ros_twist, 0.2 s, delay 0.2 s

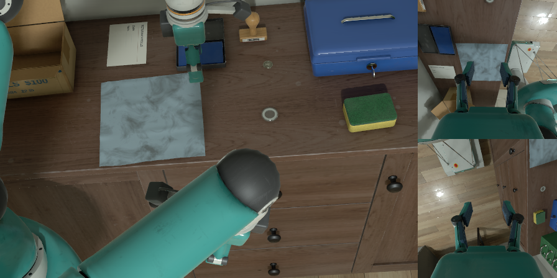R 450 101 271, -18 20 -96, 20 97 16, 63. L 413 479 190, 0 0 -100, 2 -100 0, 54. Camera 494 -264 1080, -6 54 -84, 100 -3 -9

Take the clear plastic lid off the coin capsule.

right_twist: {linear: {x: 0.072, y: 0.136, z: -0.135}, angular: {x: 0.55, y: 0.65, z: -0.57}}
right_gripper: {position: 0.026}
left_twist: {linear: {x: 0.162, y: 0.001, z: -0.109}, angular: {x: 0.02, y: 0.00, z: 0.08}}
left_gripper: {position: 0.045}
